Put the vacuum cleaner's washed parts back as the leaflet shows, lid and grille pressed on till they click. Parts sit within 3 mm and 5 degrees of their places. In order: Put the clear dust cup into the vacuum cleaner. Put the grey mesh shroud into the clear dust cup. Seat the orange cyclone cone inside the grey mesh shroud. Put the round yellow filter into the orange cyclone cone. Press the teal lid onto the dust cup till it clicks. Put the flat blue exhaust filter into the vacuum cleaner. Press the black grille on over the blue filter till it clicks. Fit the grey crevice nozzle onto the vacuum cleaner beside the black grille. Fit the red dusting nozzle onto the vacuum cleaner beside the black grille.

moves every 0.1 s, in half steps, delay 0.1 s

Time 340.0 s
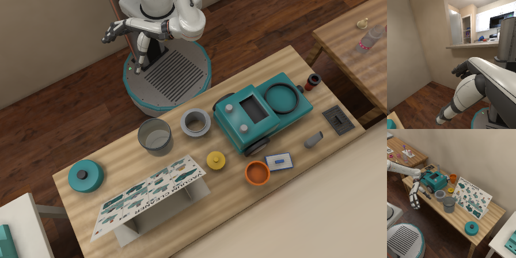C571 R428703400435565460431473567137t521485675i530648677m506649678r482650673l460647646e458612482

hold
Rt500498500i500503499m500501500
Rt500488495i500514493m500508495r500504498l500501499
Rt497477488i500524485m500518488r500515491l499508495
Rt500471480i500528478m500527479r500525483l497520485
Rt503476481i500523479m500525479r500525480l496529474
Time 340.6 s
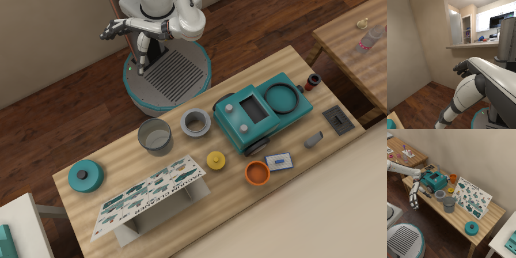C571 R428703400435565460431473567137t520461663i530672663m506668665r482665663l459656640e458612482

Rt500486487i500512486m500513487r500521481l498520480
Rt497495493i500505492m500508491r500510488
Rt499498497r500505494l499506493
Rl498505493
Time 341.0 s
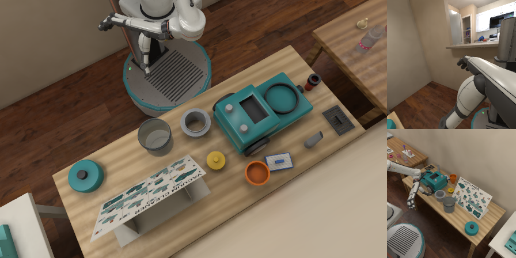C571 R428703400435565460431473567137t520448650i530684648m505684649r482685645l458674623e458612482

Rm500501500r500501499l498505493 B503502500
Rt501500500 B511509500
B522517500
B533525500
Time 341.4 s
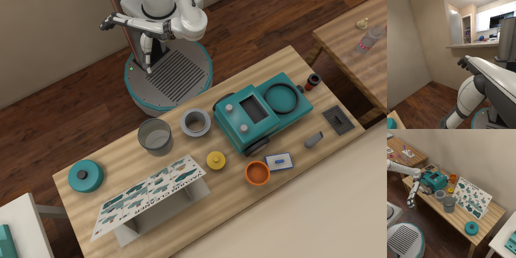C571 R431703400436565460431473567137t521447649i530684647m505686648r482686643l456677619e460612482

B541531501
B545534501
B547536500
B547536500
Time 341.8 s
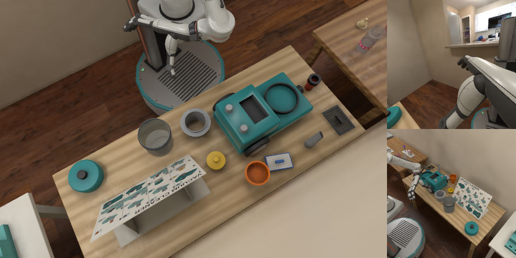C571 R455703397436565460431473567137t522447649i530685647m505685648r482686643l456677619e481612479

B544533500
B539529501
R498500501 B530523501
B519515500
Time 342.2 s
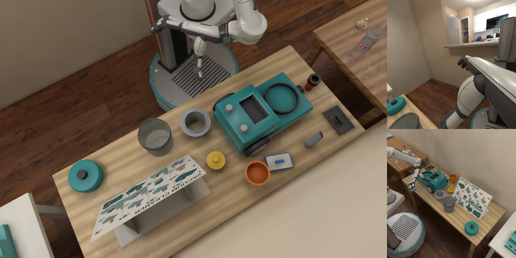C571 R479703394435565460431472567137t522447649i530684647m505685648r482686643l456677619e505612476

B509507500
hold
hold
hold
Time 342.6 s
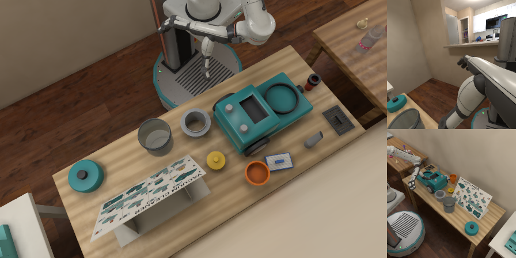C571 R482703394435565460431473567137t522447649i530684647m505685648r482686643l456677619e512612475

hold
hold
R500504500
R498516501e500516500
R499530502e499532502
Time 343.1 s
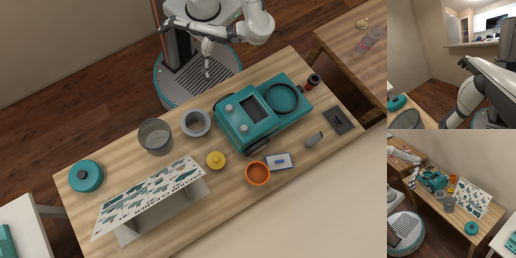C571 R483704394436565460431473567137t522447649i530685647m505686648r482686643l456677619e512613475

R501540502e500542500
R500548500e503544495
R500550500e502542493
R499542502e499540498
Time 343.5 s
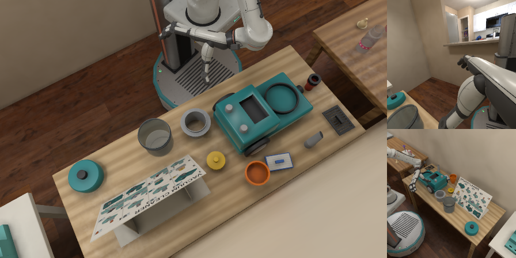C571 R482714394435565460431473567137t522447649i530685647m505685649r482686643l456677619e513623474

R501538502e499540502
R500538500e499540502
R500538500e500540500
R498538501e500540500
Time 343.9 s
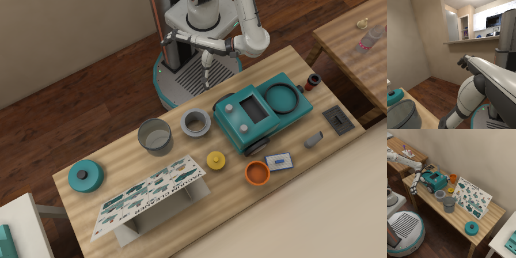C571 R483723394436565460431473567137t522447649i530685647m505685649r482686643l456677619e513632474

R498538501e500540500
R500540500e500540500
R501538502e500540500
R501538502e500540500
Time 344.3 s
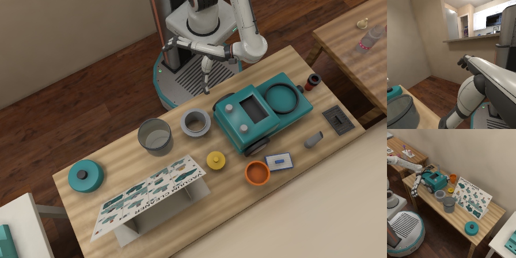C571 R482732394435565460431473567137t522447649i530685647m505685649r482686643l456677619e513640474

R500538500e500540500
R500532500e497540505
R498520501e496534509
hold
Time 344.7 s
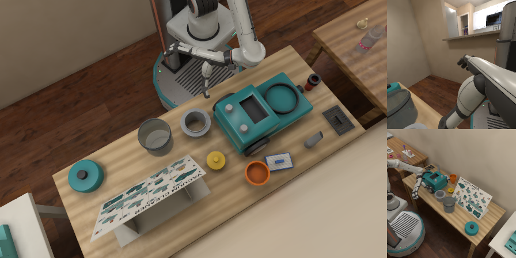C571 R483739394435565460431473567137t522447649i530685647m505685649r482686643l456677619e512649475

R500502500
hold
hold
hold
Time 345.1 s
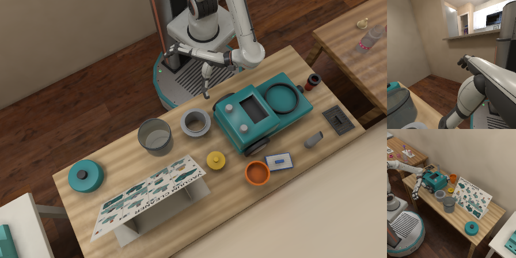C571 R483740394436565460431473567137t522447649i530685647m505685649r482686643l456677619e512649475

R490494486499496498500t500503501i500497503m500497503r500497503l502496505
R479488469499490496500t500509506i500492509m500491509r500491509l503491511
R466488453500482492500t500511511i500489512m500487513r500488512l503488513
R461490442499476490500t500513512i500488512m500488512r500488512l502487512
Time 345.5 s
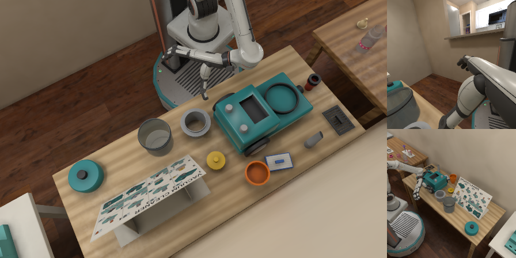C571 R480739389439566456427474563137t521453653i530679654m505679655r482680650l459669628e510648478

R456490438499472488500t500510508i500487511m500487511r500488511l501488510
R455490436501468487500t500510506i500487510m500487510r500488510l500495504
R455492436501466487500i500488509m500488508r500488509l500496503
R457492435501466487500i500494504m500494504r500494504
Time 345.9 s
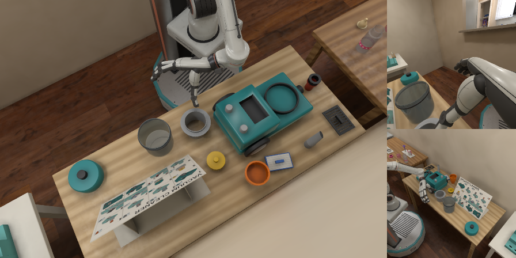C571 R471738374457572445412482545137t522467665i530663668m506662670r482664664l460657639e506647484

R458492437503466487500t500502502i500496503m500497502r500496502
R457490435503466489500t500502501i500498501
R457492435503466489500t500505503
R457492433505468488500t500504501i500497501m500498500
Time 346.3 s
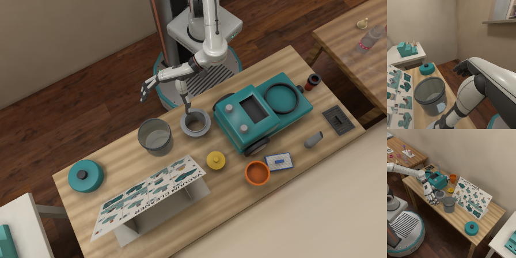C571 R463737359480577439403490520137t521472668i530657672m506657673r482658668l460655641e504647488

R458494437506470490500t500515504i500490503m500494501
R461496440504472493500t500501501i501500500m500501500
R464500446503478495500t500509503i500497501m500499501
R469504455503482495500t500494499i500506498m500503499
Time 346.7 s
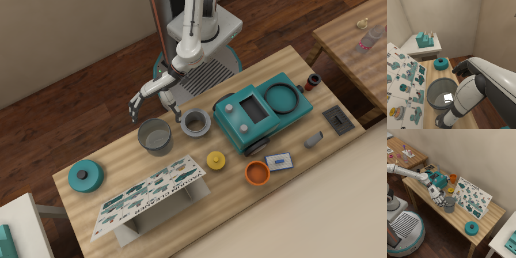C571 R456737347498580440400497500137t521482672i530651674m506654674r482658668l460655641e503647483

R482512472501488498500
R493516491
R500514500m500501500
R500506500500500500500
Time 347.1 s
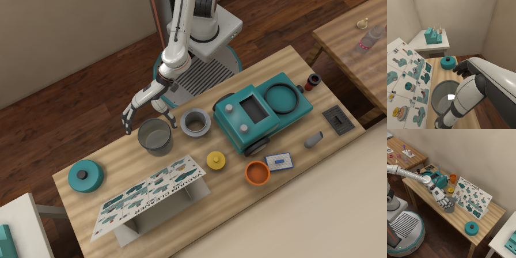C571 R452739340506581442400500490137t521477671i530656672m506657673r482658668l460655641e501648478

hold
hold
hold
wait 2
R501498502
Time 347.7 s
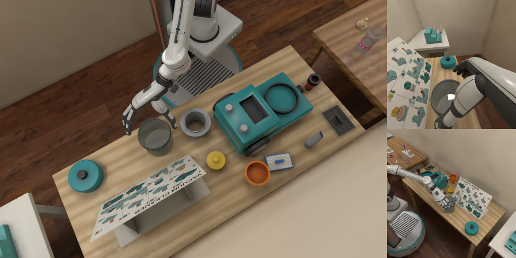C571 R452740340506581442400500490137t521476671i530656672m506657673r482658668l460655641e500648477

hold
R501498502
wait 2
R503510497
R507524494
R505536495
R502540499
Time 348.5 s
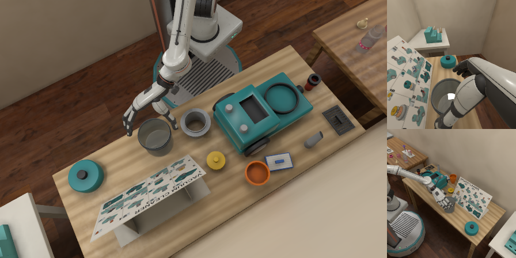C571 R452744339506581442401500490137t521476671i530656672m506657673r482658668l460655641e500649474

R501538502498500501500
R501534502
R501526502
R502518501
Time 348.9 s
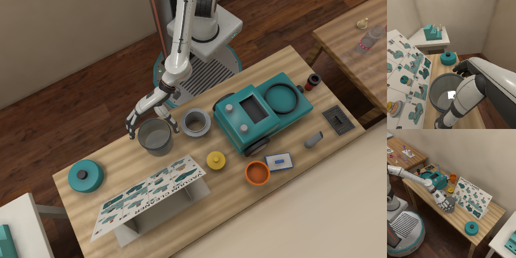C571 R452752339506581441401500490137t521476671i530656672m506657673r482658668l460655641e499650471

R502510501
hold
hold
Rt500503502i500497502m500497502r500498502l500497502
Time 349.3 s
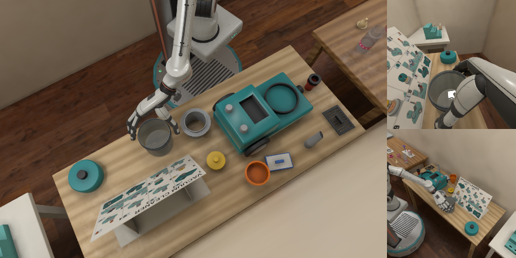C571 R452754339506581441401500490137t521476671i530656672m506657673r482658668l460655641e499650470

Rt500506503i500495503m500495503r500496503l500495503
Rt500506503i500494503m500495503r500495503l500495503
Rt500505503i500494503m500495503r500494503l500495503
Rt500504502i500495502m500495502r500494502l500496503
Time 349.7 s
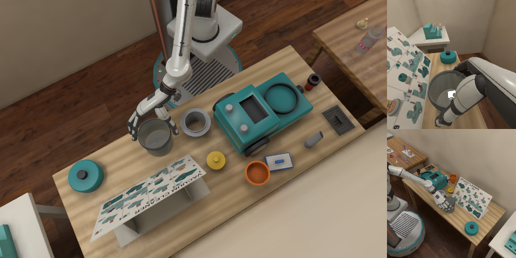C571 R452754339506581441401500490137t521482674i530651676m506652677r482653671l460649644e499650470

Rt500505502i499500500m500494501r500495501
Rt500501500i500500499m500495500r500496500
Rm500495500r500495500l500497501
Rm500495500r500495500l500498501
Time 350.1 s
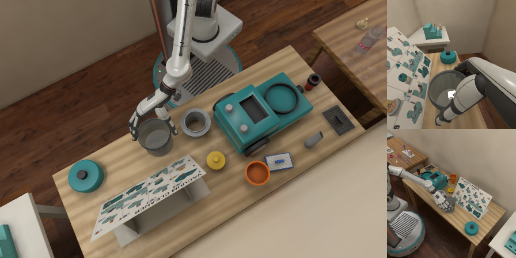C571 R452754339506581441401500490137t521483675i530650675m506644678r482645672l461645647e499650470

Ri500503499m500495500r500495500
Rm500495500r500495500l500502499
Rm500499500r500495500l500501500
Rt500517504i500496501m500498500r500502500l500497502
Rt500527505i500491502m500496500
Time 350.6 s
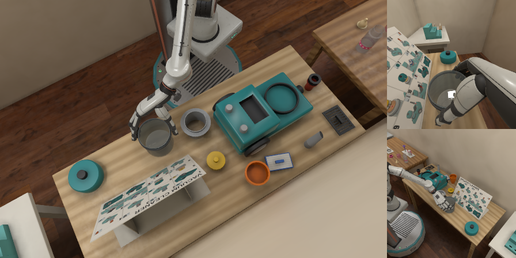C571 R452754339506581441401500490137t521483674i530653675m506640678r482639672l460646646e499650470

Rt501533505i499488504m500492501
Rt500525503i499490503m500487500
Rt499522503i499488504
hold
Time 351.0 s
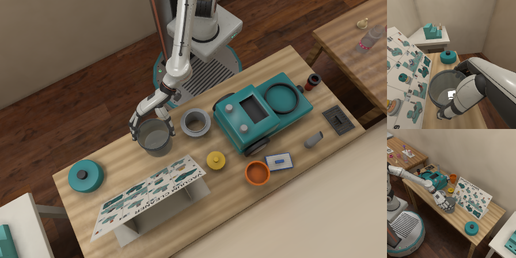C571 R452754339506581441401500490130t522496677i530650675m505643678r482642672l460642649e499650470

hold
R500480500
R500456500
R500428500
R502412501500498500500
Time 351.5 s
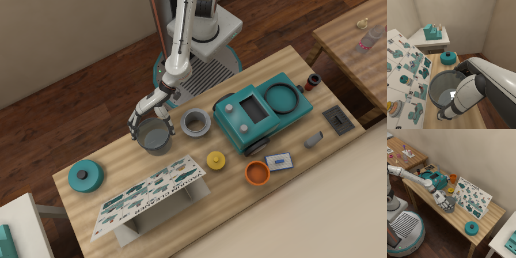C571 R452748339506581442400500490131t521494677i530650676m505642678r482642672l460641649e500649474

R507400504
R514396506500496500500
R529398508
R543402513t501522503m501487501
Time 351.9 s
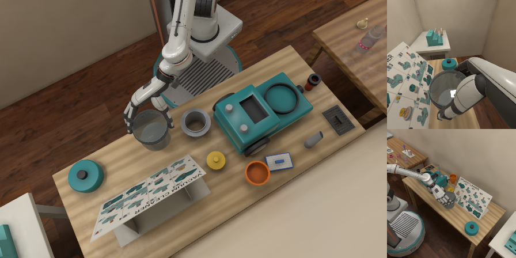C571 R454730340507581442401500489131t520494677i530650676m505642678r482642672l460641649e502648481

R561410518500496500500
R572424521
R582438525500496500500
R588446525
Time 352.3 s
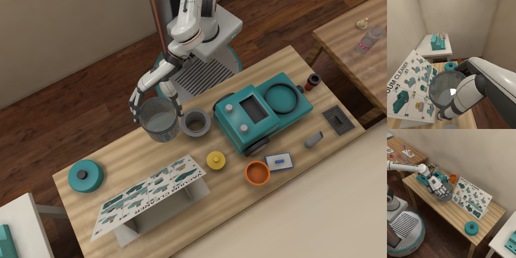C571 R466711343507581442401500487131t521494677i530650676m505642678r482642672l460641649e504647491

R593452528500496500500
R593458528
R595458528501494498500
R595458528501494498500
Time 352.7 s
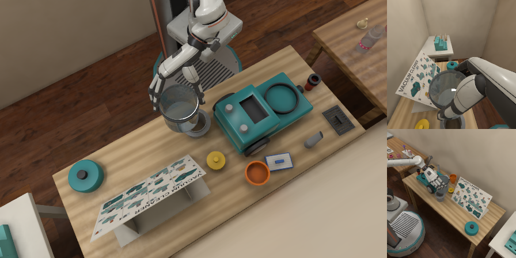C571 R486700349507581442401499486131t521494677i530650676m505642678r482642672l460641649e503647499

R595458528
R597462527499494498500
R599466529t501521502i499487503
R597472527501496498500
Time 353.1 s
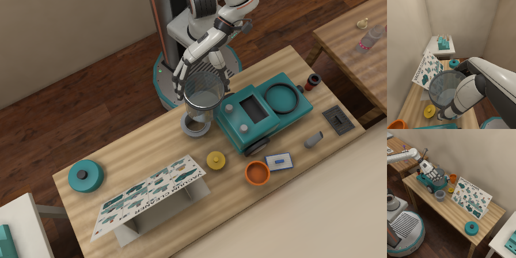C571 R507691356509581442401499483131t521494677i530650676m505642678r482642672l460641649e501648501

R599478529501494498500
R601484528
R604490529500496500500
R601496528500494500500
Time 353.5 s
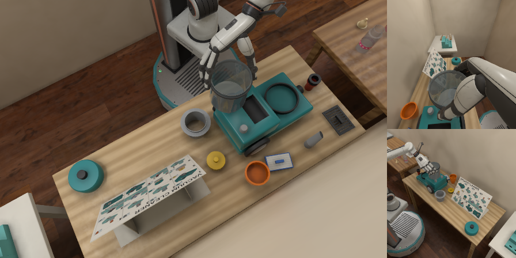C571 R529686363511581442402500481129t521494677i529648676m505641678r482642672l460641649e500647498

R604498529
R599502529501496498500
R603504527501496498500
R603506527499496498500
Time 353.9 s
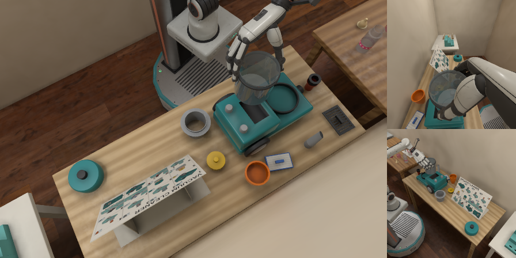C571 R554686370512581443402499479129t521494677i529648676m505641678r482642672l460641649e506647490

R601512528499494498500
R599520529
R588540525499496498500
R579560522
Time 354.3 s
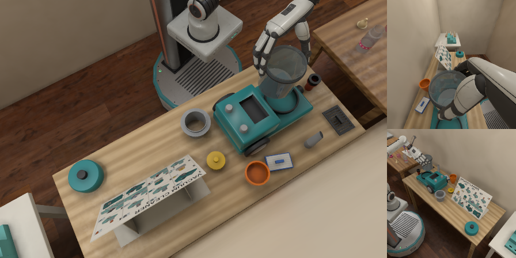C571 R573689376513581443403500477129t521494677i529648676m505641678r482642672l460641649e513648486

R556578516499496498500
R538592510
R518594505500496500500
R507588502
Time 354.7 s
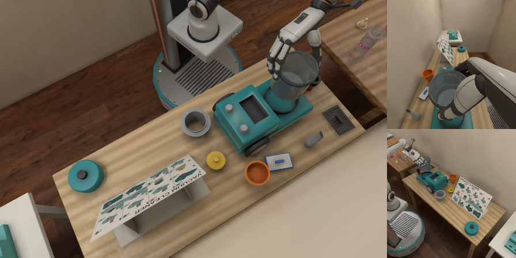C571 R587708380515581443403500475129t521494677i529648676m505641678r482642672l460641649e521649482

R499572502
R498560501499498498500
R498544501t500520503i500490503m502487501
R496530501
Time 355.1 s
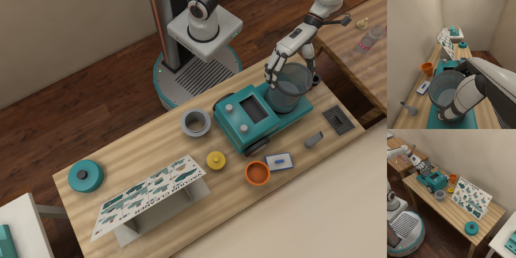C571 R588722380516581443404500473129t521494677i529648676m505641678r482642672l460641649e522650481

R496514501
hold
hold
hold
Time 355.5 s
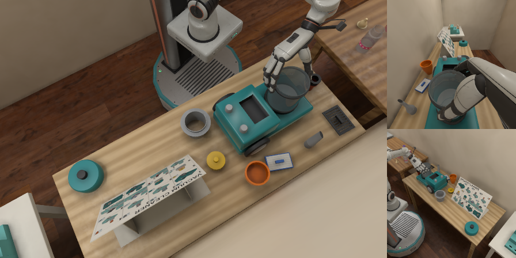C571 R588727380516581443404500473130t520493677i530648676m506641679r482642672l460641649e522650481

hold
hold
hold
R496496501
hold
hold
R498498501
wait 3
Rt502521503i498489503m500488500
hold
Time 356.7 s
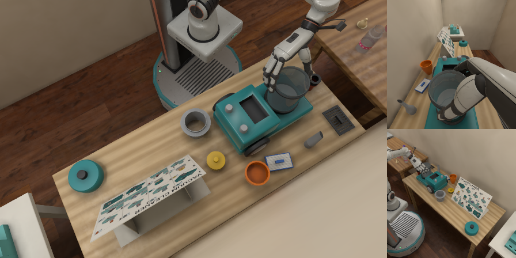C571 R587726380516581444404500473130t520493677i530648676m506641679r482642672l460641649e522650481

hold
R502498499507500502500
R506500498514500505500
R505506496512500505500
